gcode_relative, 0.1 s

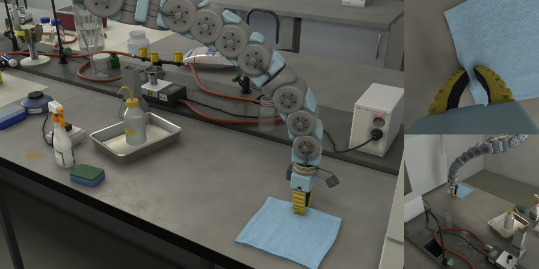R 695 22 906, 0 -1 -100, -34 -94 1, 14. Base. Camera 613 -1057 1727, -16 86 -48, 99 16 -3

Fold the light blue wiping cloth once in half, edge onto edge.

G91 G1 X-1.0 Y-0.6 Z2.8 A0.0 B0.0 C0.0 S8.3
